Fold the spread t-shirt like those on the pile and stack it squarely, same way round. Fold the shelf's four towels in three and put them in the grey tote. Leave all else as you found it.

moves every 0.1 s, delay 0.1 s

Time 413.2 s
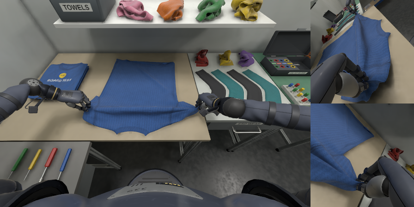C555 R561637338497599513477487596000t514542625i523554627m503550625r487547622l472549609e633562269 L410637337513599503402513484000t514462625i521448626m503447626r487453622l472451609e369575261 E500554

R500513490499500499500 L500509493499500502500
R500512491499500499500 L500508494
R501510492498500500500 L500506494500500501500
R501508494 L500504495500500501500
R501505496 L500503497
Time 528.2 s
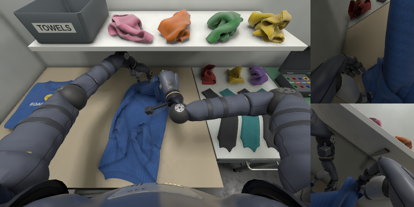C555 R509601356486562577488422561000t515539625i521552626m506554627r487547622l473549609e599578303 L485639395497600506409500458050t515486625i521420626m504421625r488420622l473418609e431583313 E500554

hold
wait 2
L500503500
L500506500
L500510501500500501500
L501513501500500502500
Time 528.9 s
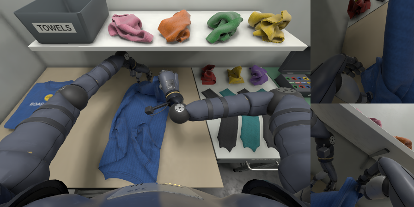C555 R509601356486562577488422561000t515539625i521552626m506554627r487547622l473549609e599578303 L485640395497600505410500457050t515486625i521420626m504421625r488420622l473418609e432583313 E500554

L501515500
L500514500500500501500
L500511500500500501500
L501508500
L500505500500500501500
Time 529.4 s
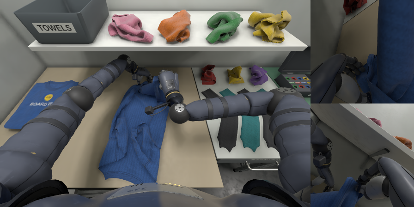C555 R509601356486562577488422561000t515539625i521552626m506554627r487547622l473549609e599578303 L485647395495600505410498457050t515486625i521421625m504421625r488420622l473418609e436585313 E500554

Lt500499499
R500501501 Li500499500
L499505500
Li499498500
Lt500498500i499501500m500502500r500502500l500501500
Lt500495500i500505500m500505500r500505500l500505500
hold
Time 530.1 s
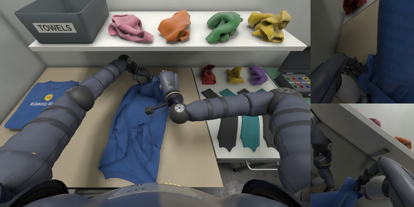C555 R509601356486562577488421561000t515539625i521552626m506554627r487547622l473549609e599578304 L486647396495600506409498458050t515486624i521422625m504421625r488420622l473418609e437585314 E500554

Lm500505500r500505500l500505500
Lt500496500i500504500m500505500r500505500l500505500
Li500504500m500505500r500505500l500505500
Lt500496500i500504500m500505500r500505500l500505500
Lt500496500i500504500m500505500r500505500l500505500
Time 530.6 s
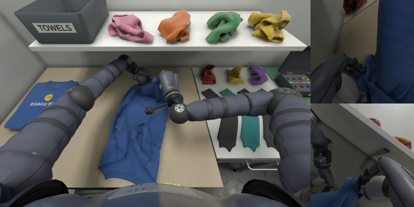C555 R509601356486562577488422561000t515539625i521552626m506554627r487547622l473549609e599578303 L486647396495600506410498457041t515483624i521426625m504428625r488427622l473425609e437585314 E500554

Lt500495500i500504500m500505500r500505500l500505500
Li500504500m500505500r500505500l500505500
Lt501495500m500505500r500505500l500505500
Lt501495500i500503500m500505500r500505500l500505500
Lt501495500i500503501m500505500r500505500l500505500
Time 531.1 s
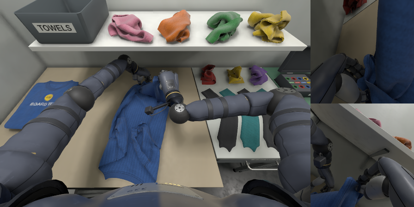C555 R509601356486562577488422561000t515539625i521552626m506554627r487547622l473549609e599578303 L486647396495600506410498457032t514480624i521432625m504435625r488435622l472433609e437585314 E500554

Lt500494500i500503501m500506500r500505500l500505500
Lt500494500i500504500m500506500r500505500l500505500
Lt500494500i500506500m500506500r500505500l500505500
Lt501493500i500506500m500506499r500506500l500505500
Lt501493500m500507499r500506500l500505500
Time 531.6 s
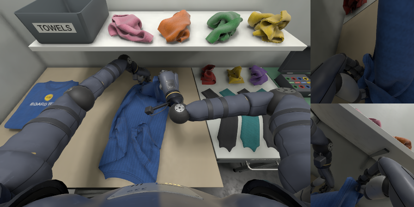C555 R509601356486562577488421561000t515539625i521552626m506554627r487547622l473549609e599578303 L486647396495600506410498457021t514476625i521436625m504442626r488443622l472440609e437585314 E500554

Lt501492500i500506500m500507500r500506500l500505500
Lt500491500i500506500m500506500r500506500l500505500
Lt500496499i500506500m500506499l500505500
Li500507500
Li500507499
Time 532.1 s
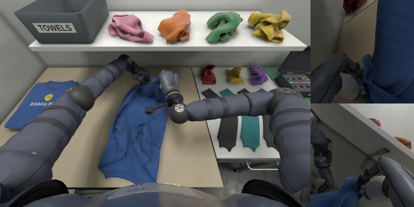C555 R509601356486562577488421561000t515539625i521552626m506554627r487547622l473549609e599578304 L486647396495600506410497457010t514471626i521444626m504449627r487451622l472448609e437585314 E500554

Li500507498
Lt502485497i500506498m501504498
Lt503471491i499512495m501507496
Lt505460483i498517491m501510494
Lt505461483i498519491m501512494
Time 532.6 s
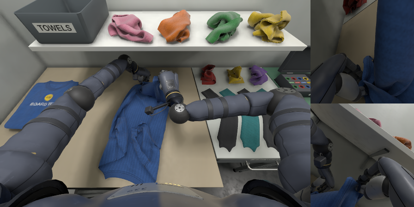C555 R509601356486562577488422561000t515539625i521552626m506554627r487547622l473549609e599578303 L486647396494600505410497457004t515470625i521449626m504452626r487453622l472451609e437585314 E500554

Lt505463483
Lt505463483
Li497520491
Lt504463482
Li497520490
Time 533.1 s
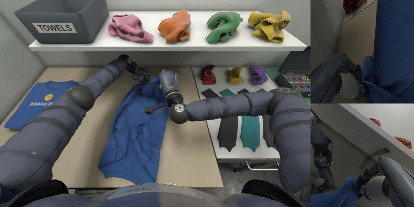C555 R509601356486562577488422561000t515539625i521552626m506554627r487547622l473549609e599578303 L485647396494600506410497457002t516467625i521450626m507450627r487453622l472451609e437585314 E500554

Lt504462482
hold
L499504499
L498500498
L497495498t504462482
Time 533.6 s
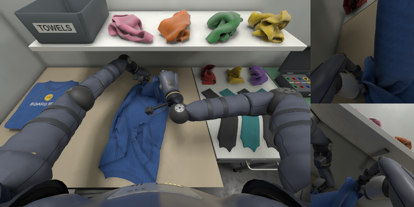C555 R509601356486562577488422561000t515539625i521552626m506554627r487547622l473549609e599578303 L485647396494600506410497457002t516467625i522450626m507450627r487453622l472451609e437585314 E500554

L496489498500499499500
L494483498502497497500
L492482498503494496500e472498495
L490483497503492495500
L490485496503492494500
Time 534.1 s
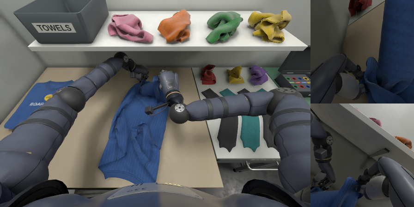C555 R509601356486562577488422561000t515539625i521552626m506554627r487547622l473549609e599578303 L483641395497600508412501453002t516467625i522450626m507450627r487453622l472451609e427584312 E500554

L490488496503493494500
L490492496503493494500
L491494497503494495500
L493497498502496497500m498514492
L496499498501498498500
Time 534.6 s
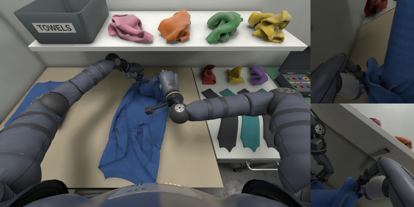C555 R509601356486562577488422561000t515539625i521552626m506554627r487547622l473549609e599578303 L478635393506599513420513442002t516466625i522450626m507450628r487453622l472451609e414586307 E500554

L498500499501499499500
hold
hold
Li497521490
hold
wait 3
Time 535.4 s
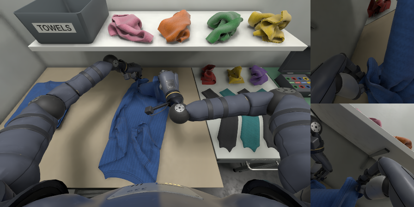C555 R509601356486562577488422561000t515539625i521552626m506554627r487547622l473549609e599578303 L477635393508599515421515441001t514466625i521449626m502450627r487453622l472451609e412587305 E500554

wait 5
R500500500 L498498499501498499500
L495497499502497497500
R500500501 L491494498503495495500
R500500502 L487492498504493494500
L485489497505491493500
